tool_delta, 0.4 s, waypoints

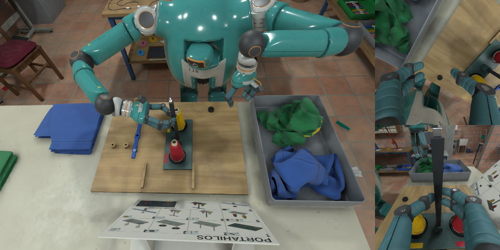R -94 597 440, 94 33 -4, -3 -3 -100, 8, tips 0 -12 145, 12 14 146, -12 13 146. L 157 584 503, 0 100 0, -87 0 -49, 52, tips 0 35 145, 12 -34 147, -12 -34 147. Base. Camera 1622, -5 83 56, 100 6 0

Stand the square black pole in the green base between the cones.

R500500500500500500505t500497500i500503500m500503500 L500500500500500500501t500499500i500500500m500500500 B500500500
